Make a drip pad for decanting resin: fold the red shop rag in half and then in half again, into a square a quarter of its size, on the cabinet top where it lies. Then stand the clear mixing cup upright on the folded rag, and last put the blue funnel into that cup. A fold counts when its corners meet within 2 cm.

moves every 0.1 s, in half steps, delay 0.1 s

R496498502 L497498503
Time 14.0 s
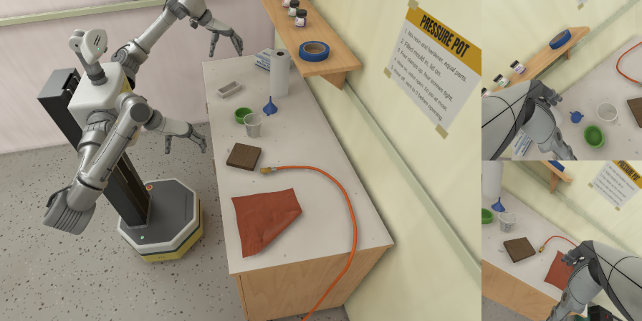C549 R441669417500600500599500510104t509490633i525612635m507613635r489613631e373657349 L474648531500600500401500490104t509510633i525388635m506387635r489387631e419623606

Ri499500500m500498500
Ri497500500m499479498r500489501
Ri494500500m498453484r499455493
Ri493500499m500442458r499437468
Rm501459454r500447443
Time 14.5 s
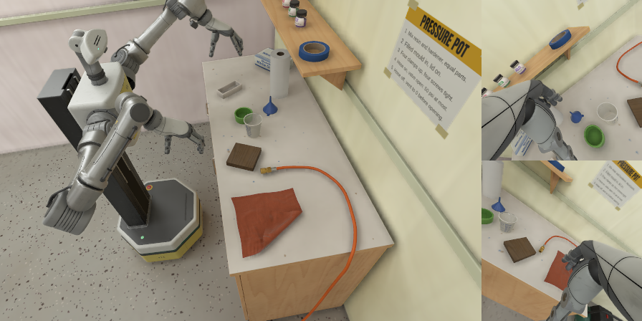C549 R441669417500600500599500510094t509490633i522612635m505588632r488596632e373657349 L474648531500600500401500490104t509510633i525388635m506387635r489387631e419623606

Rm502483467r500476450
Rr501495477
Rm500499493r502499493
Rm500500495r501500497
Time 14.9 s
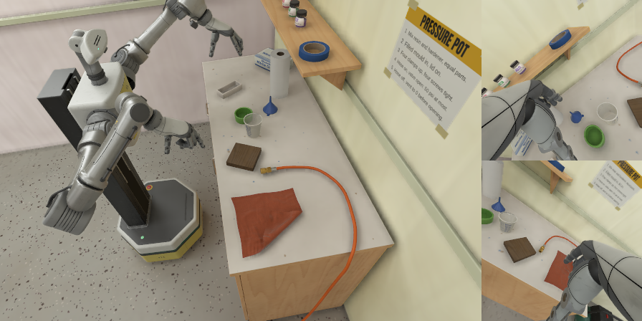C549 R441669417500600500599500510074t509490633i517612634m507547585r488543575e373657349 L474648531500600500401500490104t509510633i525388635m506387635r489387631e419623606

hold
Rm500500499 Li499500500m500507500r500502500
Li496500500m499528494r499521500
Li493500500m499554474r499555485
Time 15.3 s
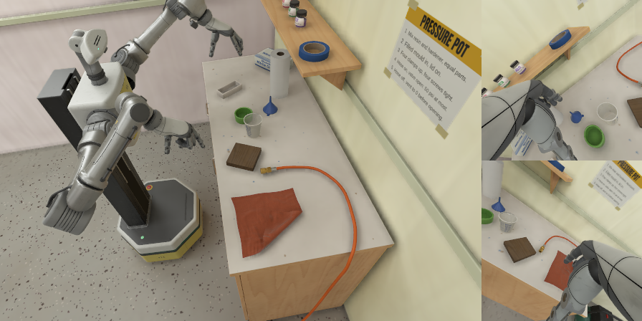C549 R441669417500600500599500510074t509490633i517612634m507547580r489543572e373657349 L474648531500600500401500490104t509510633i525388635m506389635r489387631e419623606

Li493500500m500555451r500563458
Lm501533458r501544444
Lm501511476r502515458
Lm501502492r501502481
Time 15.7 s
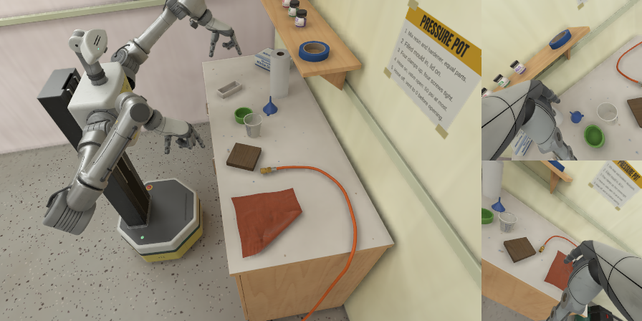C549 R441669417500600500599500510074t509490633i517612634m506547580r489543572e373657349 L474648531500600500401500490074t509510633i517388634m506451591r488455592e419623606

Lm500501494r501500494
hold
hold
hold
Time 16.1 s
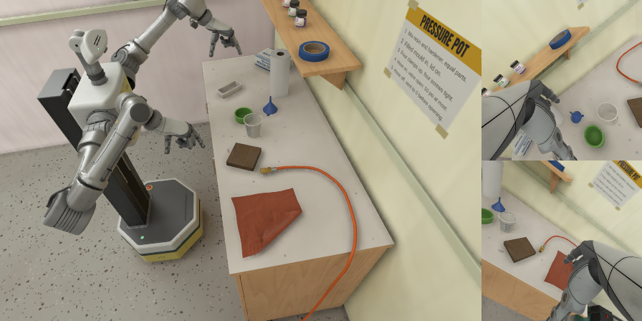C549 R441669417500600500599500510074t509490633i517612634m506547580r489543572e373657349 L474648531500600500401500490074t509510633i517388634m507453581r490457572e419623606

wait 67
R505504494t500503501i499495502 L499510483496500499500t500497501i499505502
R512512486498502499500t501506501i499490502 L500522463493500499500t501494501i500509502
R521522476497502500500t502509500i500487501 L504536440490502499500t502491501i500512501
R529528469496502499500t502510500i500488500 L505546426487502500500t502490500i500512500
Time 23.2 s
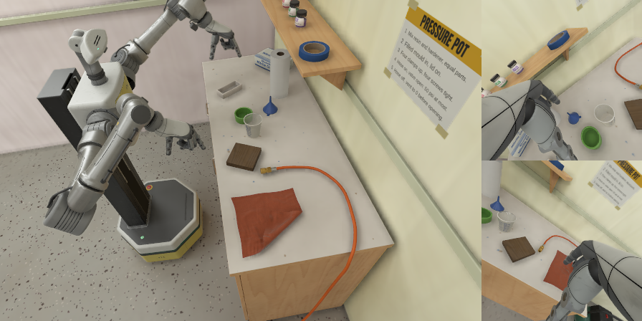C549 R443670416500600500600500510069t509493634i516607636m506547580r489543572e373658349 L475650527500600498401500490068t509507634i516392636m506453580r490457572e421624605

R533532465496504499500t501510500i500491500 L506552416486502498500t502491499i500509499
R535536462496504499500t502510500i500492500 L505554413483502499500t502491500i500509500
R538538459494504500500t502510500i500491500 L505552413483502499500t502491500i500509500
R539538457493504499500t502510500i500490500 L505554413483502499500t502490500i500510500
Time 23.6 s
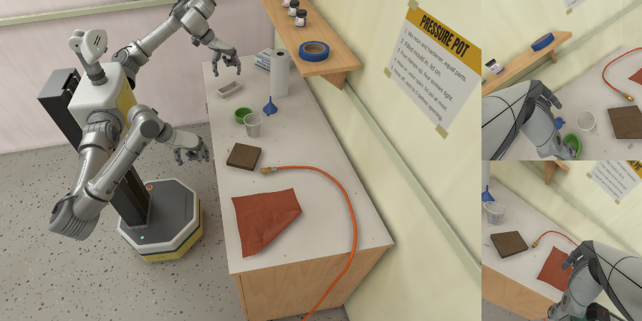C549 R450678408500600497600501508048t511506634i516593636m506547580r489543572e373664348 L476660510500599488400499491049t511495634i516407635m506453580r490457572e429630596

R538538459494504498500t502510500i500490500 L505554413483502499500t502489500i500511500
R538538459494504498500t502510500i500495500 L505554413483502499500t502490500i500505500
R539538457494504498500t501508500i500495499 L507554411483502499500t501492500i500505500
R539540457496504499500t500503500i501491499m500500499r500500499 L507554411481502497500t500496500i501508499m500500499r500499499
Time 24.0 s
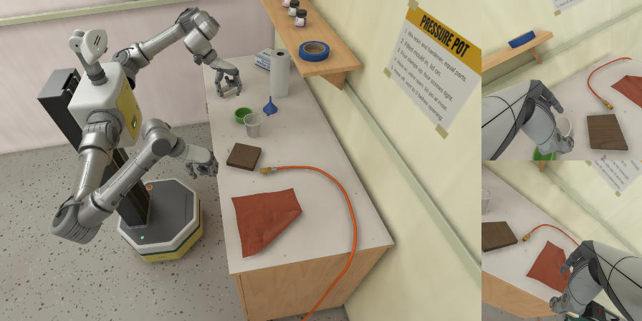C549 R459686398499600493600501505030t513518634i516582636m506547580r489543572e373668348 L478672490500597477400499493030t513482634i516419636m506453580r490457572e436637585

R539538457496504499500t499496500i500498500m501500500 L507554411481500497500t500504500i500501500m500499500r500499500
R538538459494504498500t500499500i499500500m500500501 L505554413484500497500t500502500i499500500
R538538459494504498500t500502500i499500500m500500501 L505554413484502497500t500498500
R538538459494504498500t501514498i501487498m500500498r500501498 L507556411483502499500t501488498i501511498m500500499r500500499
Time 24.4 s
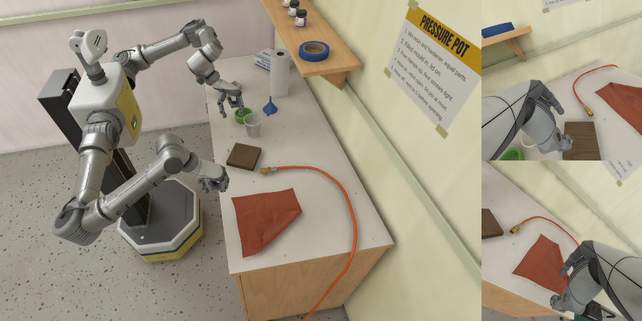C549 R467695389499600490600501502028t513519634i516578635m507547580r489543571e373670348 L480684471501594466400499494028t513481634i517421635m506453580r490456571e441645573

R539536457494504498500t500501500i500501500m500500499r500500501 L508556413483502499500t500499500i500501500m500501500r500501500
R539536457494504498500t500499500i500504500r500500501 L508554413481502497500t500499500i500501500m500500501
R539538457496504499500m500500501 L507554411481502497500t499503501i499494501m500500501
R538538459496504499500 L507554411484500497500
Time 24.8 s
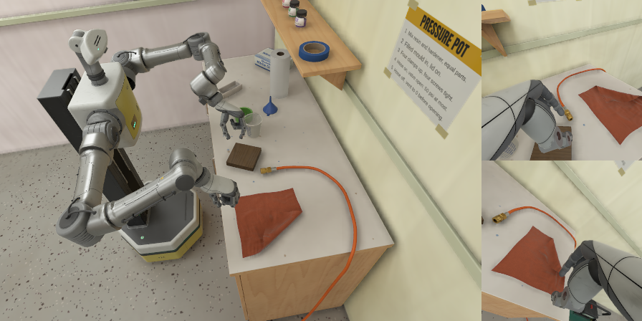C549 R476704379499599486600501499022t514524634i517576635m507547579r489543571e376671348 L482695451501589455400498496022t514477634i517424635m507453580r490457571e444654560

R538538459494504498500 L507554411484500497500e498558431
R538538459494504498500 L507554411481502497500
R541536458494504498500 L507556414481502497500
R539534460494504498500 L509556416484500497500
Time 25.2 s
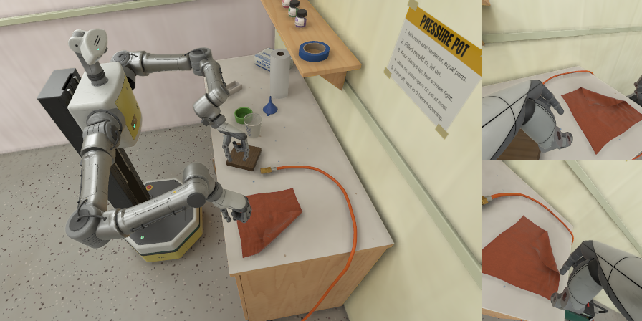C549 R485712370498599483600501496024t514523634i516579635m507547580r489543571e380676349 L484707431500584445400499497024t514477634i516421636m507453580r490457571e444665545

R534530466496504499500 L507552417484500497500
R527526471496504499500 L505548423484500497500e478524427
R521518478 L505538439487500497500e479506438
R514514483497502497500 L505524457491500498500e482498450
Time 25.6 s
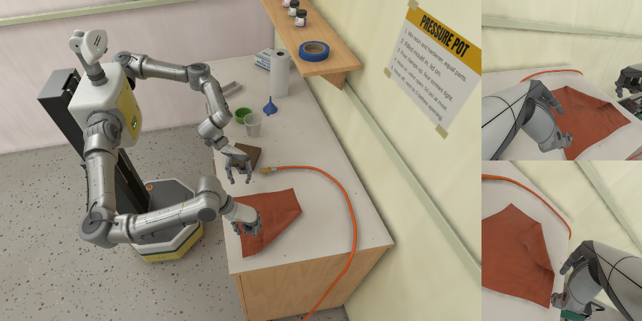C549 R492720361498598480600501493024t514523634i516579635m507547580r489543571e385681351 L485718413500577436400499498024t514477634i516421636m507453580r490457571e440673530

L504510480494500498500e487498468
R500498500 L501500496e495500488
hold
L496500505
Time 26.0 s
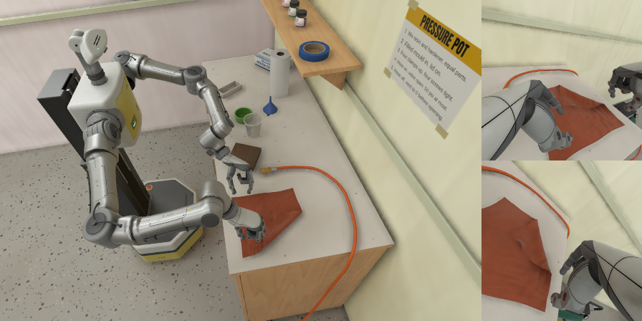C549 R495721359499598479600500492024t514523634i516579635m507547580r489543571e387683351 L486722406501574433400500499024t514477634i516421636m507453580r490457571e438672524

hold
hold
R496496502
L496496505
hold
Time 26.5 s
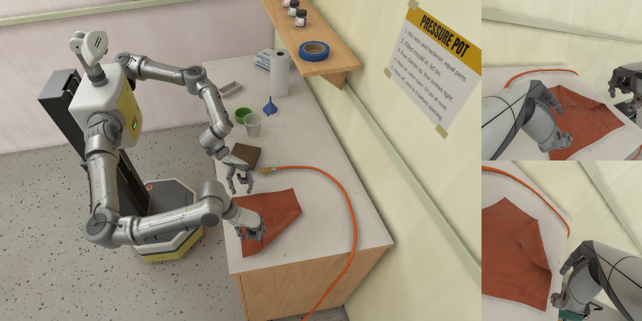C549 R495722359499598479600500492024t514523634i516579635m507547580r489543571e387684351 L486722407501574433400500499024t514477634i516421636m507453580r490457571e438673524

R497496503
hold
R496496502
R496508502t500499500i500501500 L496510502t500502500i500498500
R497528503 L497530503e495504488
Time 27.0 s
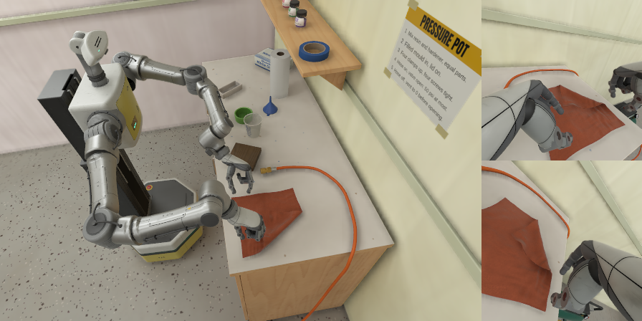C549 R494722359499598479600500492024t514523634i516579635m507547580r489543571e387683351 L486722407501574433400500499024t514477634i516421636m507453580r490457571e438672525

R499548502 L500548503e493512484
R499560502 L502556501e491526482
R499558502 L499556502502500501500
R499546502 L497546503
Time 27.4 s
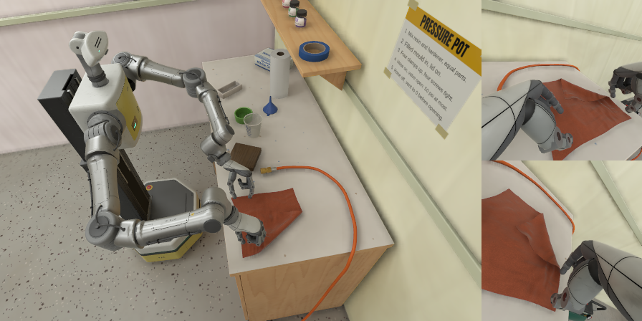C549 R495732359498598479600500492025t514522634i516580635m507547580r489543571e386688351 L487733407501574433400500499027t514479634i516419636m507453580r490457571e437675523

R496528502 L497528503
R496510502 L496512505
hold
hold
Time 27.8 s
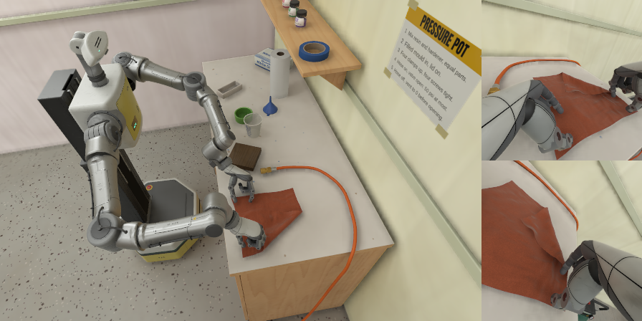C549 R495738359499598479600500492025t514522634i516580635m507547580r489543571e386691352 L487738407501575433400500499027t514479634i516419636m507453580r490457571e437679522

hold
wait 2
L497496500
hold
L496496502
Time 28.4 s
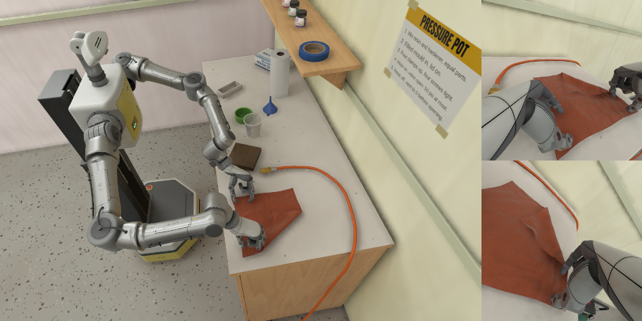C549 R495738359499598479600500492025t514522634i516580635m507547580r489543571e386691352 L487738407501575434400500499027t514479634i516419636m507453580r490457571e437679521

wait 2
R497498503 L497498503
R499504502 L497504503
R499510502 L497510503
R499512502 L497510503
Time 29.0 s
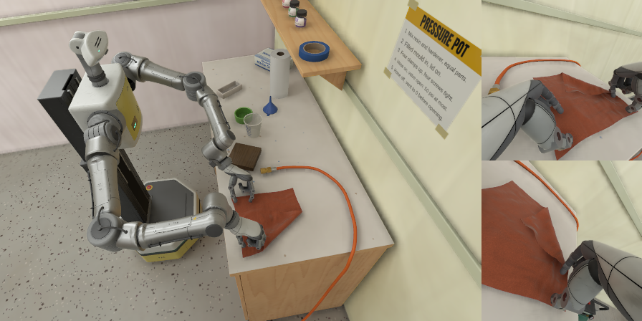C549 R495738359499598479600500492025t514522634i516580635m507547580r489543571e386691352 L487738407501575434400500499027t514479634i516419636m507453580r490457571e437679521

R496508502 L497506503
R496508502t500501500 L496502502
Rt500505500i500495500m500500499r500500499
Rt500509499i501491499m500500496r500500497 L499502502
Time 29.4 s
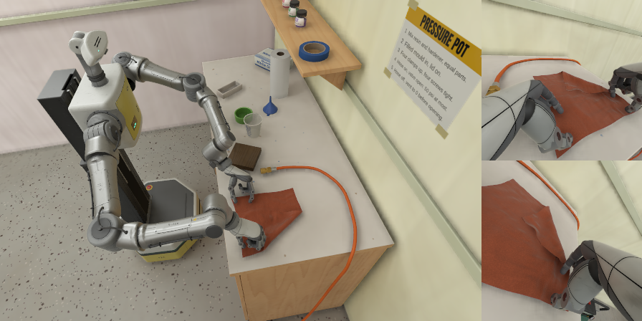C549 R495740359499598479600499492026t514522634i516580635m507547580r489543571e386692352 L486740407500574433400499499026t514478634i516419636m507453580r490457571e436680521

Rt500510499i501490499 L499504502t500502501
R497510500t500508499i501493499m500500497r500500497
Rt500505499i500498500m500500497r500500497 Lt500503501
R500508500t500504500i500501501m500500497r500500497
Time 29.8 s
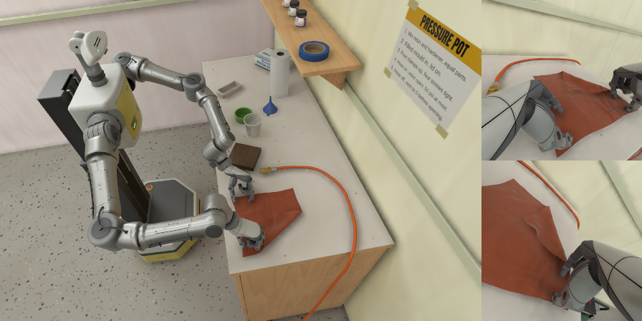C549 R494740359499598479600500492018t515526634i517572634m507547576r489543568e386692352 L486739407500574433400499499025t514477634i516419636m507453580r490457571e436680521

Rt500506499i500498500r500501498 Lt500499500i500502500
Rt501517496i501488497r500501498 Lt501495500i500505500
Rt503529491i504477492m500501499 Li500505500
R497506500t503530489i505473489m500501497r500501498 Lt501495500i500506500
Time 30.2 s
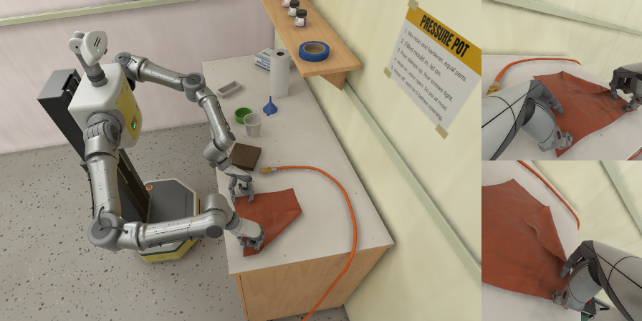C549 R495740359499598479600500493011t515531633i517570634m507547573r489544565e386692352 L486739407500574433400499499024t514477634i516421636m507453580r490457571e436680521

Rt501522492i503481492r500501497 Lt501494500i500506500
R499502502t500515494m500500497 Li500506500
R499504502t500515494m500501498r500501498 Lt501493500i500506500
R497506500t501517492i503483492m500501498r500501498 L502504501t501493500i500506500
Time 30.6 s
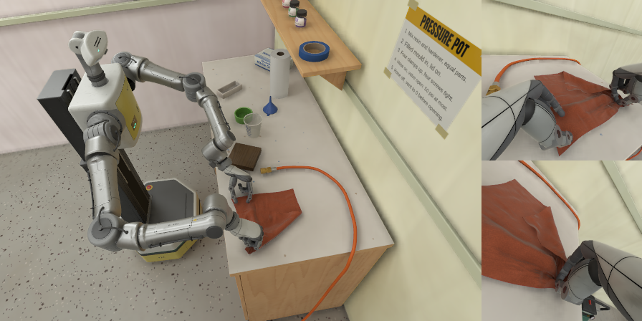C549 R495740359499598479600500492000t518547629i519557631m507548570r489545562e386692352 L486739407500574433400499499018t514475635i517428636m507453580r490457571e436680521

Rt501518492 Lt501492500i500506500
Rt501517493 Lt501492499i500506500
Rt501517493 L499506502t502491499i501506500
R500508500t501517492 Lt502492499i501506500
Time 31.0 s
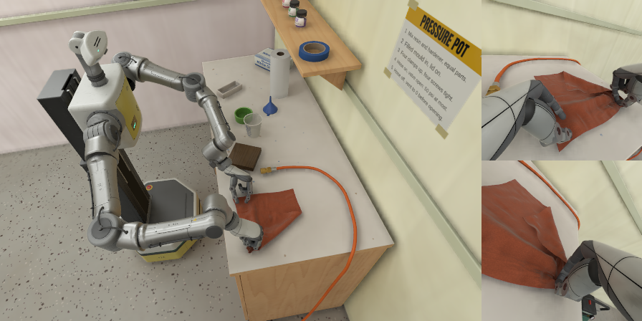C549 R494740359499598479600500492000t518547630i518557631m507549568r489546560e386692352 L486739407500575433400499499009t515469635i517435636m507453580r490457571e436680521

Rt501517492 Li501506500
Rt501517492 L502504501t501494500i501506500
R498506499t501517492 Lt501494500i501507499
Rt501517492i504481491 Lt501494500i501507498
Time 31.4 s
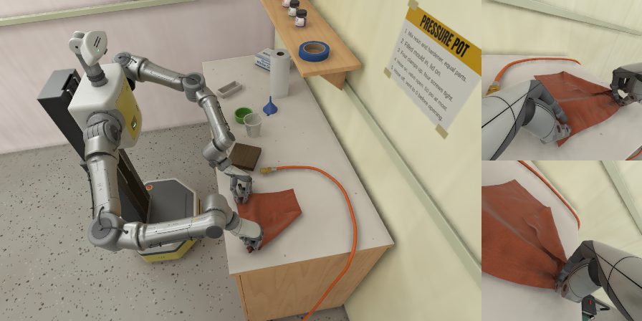C549 R495740359499598479600500492000t518547630i518557631m507549568r489546560e386692352 L486740407500574433400499499000t516464635i518442636m507453580r490457571e436680521

Rt501518492 Lt501492499
Rt501518491i504480490 Lt501492499
R497508500t501519491i504479490 Lt502491499
Rt501519491
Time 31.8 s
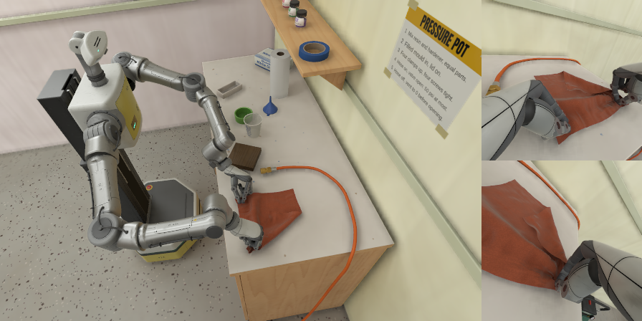C549 R495740359499598479600500493000t518548630i518557632m507549568r489546560e386692352 L486740407500574433400499499000t517460635i519447635m507453580r490457571e436680521

Rt501519491 Lt502491499i500499500
R497506500t501520490i504478489 Lt502483494i502512495m500500498r500499498
Rt502521490 L502502501t504471487i505525488m500500496r500500497
R497508500t502521490 Lt505463481i507535481r500500497
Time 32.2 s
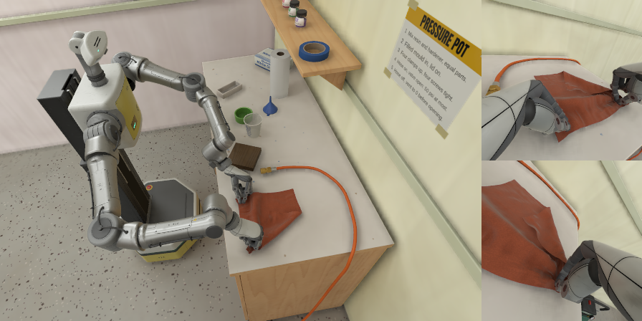C549 R495740359499598479600499492000t518547630i519557632m507549568r489546560e386692352 L486740407500574433400499499000t517456636i518444636m507453580r490457571e436680521

Rt502521490i504478489 Lt505464481i507534481m500500497r500500497
Rt502522490 Lt505465482m500500497r500500497
R497506500t502522490i504477489 Lt505465482m500500497r500500497
Rt502522489 Lt505465482m500500497r500500497
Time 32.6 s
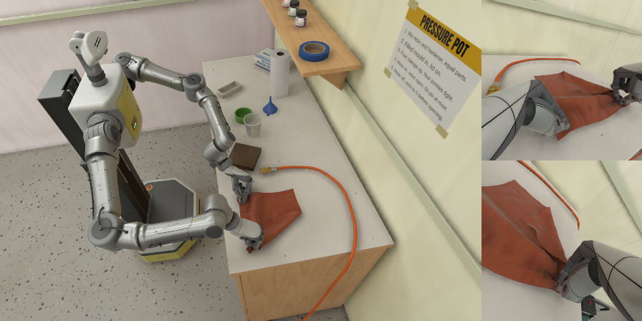C549 R495740359499598479600499492000t518547631i518557632m507549568r489546560e386692352 L487740407500575433400499499000t518455635i518446635m507453575r490457567e436680521

Rt502522489 Lt505465482m500500497r500499497
Rt502523489i504476488 Lt505465482m500500497r500499497
Rt502523488 Lt505465482m500500497r500499497
Rt502524488i504476487 Lt505465482m500500497
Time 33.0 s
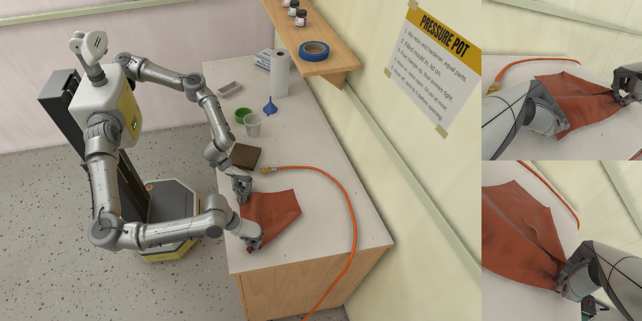C549 R495740359499598479600499492000t518547631i519556633m507549568r489546560e386692352 L487740407501575433400500499000t518455635i518446635m507453570r490456562e436680521

Rt502524488 Lt505465482m500499498r499499498
Rt502524488i504476487 Lt505465482m500499498r499498499
Rt502525488 Lt505465482m500499499
Rt502525488 Lt505465482
Rt502525488 Lt505465482
Rt502525488i504475487 Lt505465482
Rt502525488 Lt505465482
Rt502525488 Lt505465482
Rt503525487 Lt505465482
Rt503526487 Lt505465482
Rt503526487 Lt505465482
Rt503526487 Lt505465482
Rt503526487i505474486 Lt505465482
Rt503526487 Lt505465482
Rt503526487 Lt505465482
Rt502526487 Lt505465482
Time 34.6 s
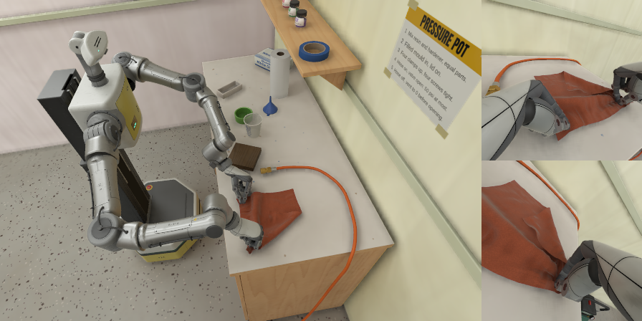C549 R495740359499598479600499493000t518547632i518556633m507549568r489546560e386692352 L487740407501575433400500499000t518455635i518446635m507452568r489453560e436680521

Rt502526487 Lt505465482
Rt502526487 Lt505465482
Rt502526487 Lt505465482
Rt502526487 Lt505465482
Rt502526487 Lt505465482
Rt502526487 Lt505465482
Rt502526487 Lt505465482
Rt502526487 Lt505465482
Rt502526487 Lt505465482
Rt502526487 Lt505465482
Rt502526487 Lt505465482
Rt502526487 Lt505465482
Rt502526487 Lt505465482
Rt502526487 Lt505465482
Rt502526487 Lt505465482
Rt502526487 Lt505465482
Rt502526487 Lt505465482
Rt502526487 Lt505465482
Rt502526487 Lt505465482
Rt502526487 Lt505465482
Rt502526487 Lt505465482
Rt502526487 Lt505465482
Rt502526487 Lt505465482
Rt502526487 Lt505465482
Rt502526487 Lt505465482
Rt502526487 Lt505465482
Rt502526487 Lt505465482
Rt502526487 Lt505465482
Rt502526487 Lt505465482
Rt502526487 Lt505465482
Rt502526487 Lt505465482
Rt502526487 Lt505465482
Rt502526487 Lt505465482
Rt502526487 Lt505465482
Rt502526487 Lt505465482
Rt502526487 Lt505465482
Rt502526487 Lt505465482
Rt502526487 Lt505465482
Rt502526487 Lt505465482
Rt502526487 Lt505465482
Rt502526487 Lt505465482
Rt502526487 Lt505465482
Rt502526487 Lt505465482
Rt502526487 Lt505465482
Rt502526487 Lt505465482
Rt502526487 Lt505465482
Rt502526487 Lt505465482
Rt502526487 Lt505465482
Rt502526487 Lt505465482
Rt502526487 Lt505465482
Rt502526487 Lt505465482
Rt502526487 Lt505465482
Rt502526487 Lt505465482
Rt502526487 Lt505465482
Rt502526487 Lt505465482
Rt502526487 Lt505465482
Rt502526487 Lt505465482
Rt502526487 Lt505465482
Rt502526487 Lt505465482
Rt502526487 Lt505465482
Rt502526487 Lt505465482
Rt502526487 Lt505465482
Rt502526487 Lt505465482
Rt502526487 Lt505465482
Rt502526487 Lt505465482
Rt502526487 Lt505465482
Rt502526487 Lt505465482
Rt502526487 Lt505465482
Rt502526487 Lt505465482
Rt502526487 Lt505465482
Rt502526487 Lt505465482
Rt502526487 Lt505465482
Rt502526487 Lt505465482
Rt502526487 Lt505465482
Rt502526487 Lt505465482
Rt502526487 Lt505465482
Rt502526487 Lt505465482
Rt502526487 L499498502t505465482
Rt502526487 Lt505465482e497516503
Rt502526487 Lt505465482e498530506
Rt502526487 Lt505465482e496534507
Rt503526487 L497496500t502477489i504521490m500500502r500501502
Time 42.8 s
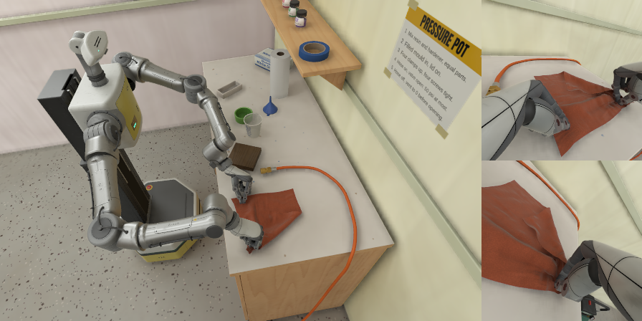C549 R495740359499598479600499493000t518547632i518556633m507549568r489546560e386692352 L487740407501575434400500499000t518455635i518446635m507452568r489453560e436683522

Rt502526487 L497490500t498504498i500494500m500501506r501502506
Rt503526487 L497484500t496521500i498475501m500501511r500502507
Rt503526487 L499480502t496526500i498471501r500501506
Rt502526487 L499478502i498476500r500501506
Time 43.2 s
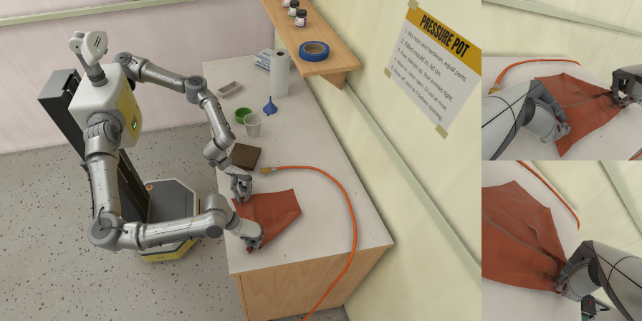C549 R495740359499598479600499493000t518547632i518556633m507549568r489546560e386692352 L487738407501575434400500499008t516467635i517432636m507453576r489456567e436684523

Rt502526487 L499478502m500500502
Rt503526487 L503480503
Rt502526487 L505484504503498500500m500500501
Rt502526487 L509490505506498500500
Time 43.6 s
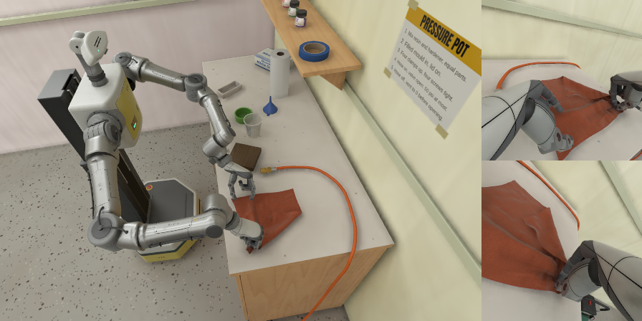C549 R495740359499598479600499493000t518547632i518556633m507549568r489546560e386692352 L487734407501575434400500498032t513482634i516416635m507453580r489456571e437682523

Rt503526487 L510494503506498500500i500501500
Rt502526487 L513498506506498500500
Rt502526487 L513500506507498501500
Rt502526487 L513500506507498501500
